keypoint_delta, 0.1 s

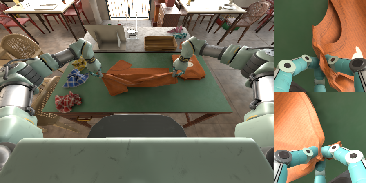R 289 527 476, 1 100 6, 28 6 -96, 3, tips 0 -11 144, 8 4 144, -8 4 143. L -293 536 477, -1 100 6, 20 -6 98, 1, tips 0 12 144, 4 -5 141, -6 -5 141. Base. Head 0 58. Camera 1514, 0 85 53, 100 0 0

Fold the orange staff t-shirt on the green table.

R502463486496496531500502484t500524484i470483473m530483473 L498459489503496526501501485t500476485i475517477m524515479 B500500500 E499499
